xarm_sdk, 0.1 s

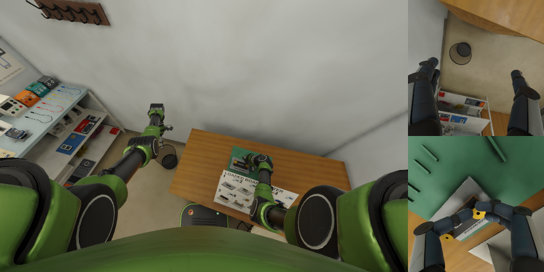R 464 -321 44, 1 0 -100, -84 -55 -1, 10, tips 0 -13 127, 12 7 128, -12 21 132. L 596 304 205, 0 0 -100, -100 0 0, 126, tips 0 75 145, 12 -74 147, -12 -74 147. Base. Camera 104 0 1062, 52 2 -86, 3 -100 0
right.set_servo_cartesian([463.7, -321.0, 44.0, -179.6, 0.0, -57.0])
right.set_gripper_position(68)
right.move_thumb(0.0, -13.0, 126.6)
right.move_index(11.5, 7.0, 128.1)
right.move_middle(-11.5, 21.4, 131.6)
left.set_servo_cartesian([596.0, 303.9, 204.6, 179.8, 0.1, -90.0])
left.set_gripper_position(850)
left.move_thumb(0.0, 75.2, 145.4)
left.move_index(11.5, -74.1, 146.5)
left.move_middle(-11.5, -74.1, 146.5)
base.move(0.0, 0.0, 0.0)

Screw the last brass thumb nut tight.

right.set_servo_cartesian([459.4, -316.9, 41.4, -179.7, 0.1, -57.3])
right.set_gripper_position(127)
right.move_thumb(0.0, -18.0, 126.6)
right.move_index(11.5, 13.0, 128.2)
right.move_middle(-11.5, 25.4, 131.6)
left.set_servo_cartesian([595.7, 304.3, 204.6, 179.8, 0.0, -90.0])
base.move(-0.1, 0.1, 0.0)
